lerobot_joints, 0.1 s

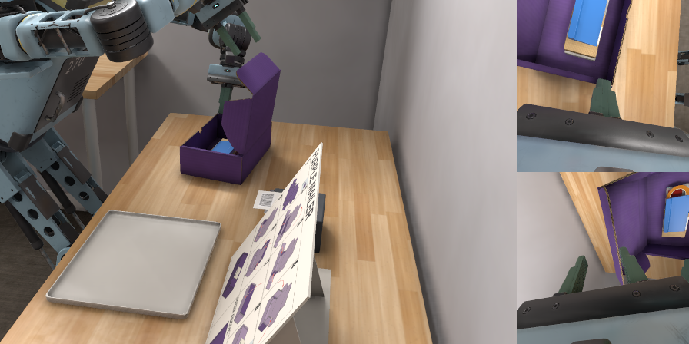R joints 128 24 -75 105 65 -101 -8, 562 -83 321, 61 -5 -79, -79 11 -61, 52. L joints 102 40 -81 107 -87 67 -34, 474 79 86, -5 -48 -88, -99 11 0, 0. Torso joints 385. Base. Camera 815 -1403 656, -14 88 -45, 98 18 4
{"right_j1.pos": 128.1, "right_j2.pos": 24.3, "right_j3.pos": -74.9, "right_j4.pos": 105.3, "right_j5.pos": 65.5, "right_j6.pos": -101.4, "right_j7.pos": -8.1, "right_grip.pos": 47, "left_j1.pos": 102.4, "left_j2.pos": 40.4, "left_j3.pos": -81.1, "left_j4.pos": 106.9, "left_j5.pos": -86.7, "left_j6.pos": 67.4, "left_j7.pos": -33.6, "left_grip.pos": 0, "t1.pos": 384.7, "forward.pos": 0.0, "left.pos": 0.0, "turn_left.pos": 0.0}

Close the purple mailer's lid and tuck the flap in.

{"right_j1.pos": 132.7, "right_j2.pos": 19.7, "right_j3.pos": -76.2, "right_j4.pos": 87.6, "right_j5.pos": 77.6, "right_j6.pos": -102.2, "right_j7.pos": -17.4, "right_grip.pos": 47, "left_j1.pos": 102.4, "left_j2.pos": 40.2, "left_j3.pos": -82.0, "left_j4.pos": 106.6, "left_j5.pos": -87.0, "left_j6.pos": 67.3, "left_j7.pos": -33.6, "left_grip.pos": 0, "t1.pos": 383.5, "forward.pos": 0.0, "left.pos": 0.1, "turn_left.pos": 0.0}
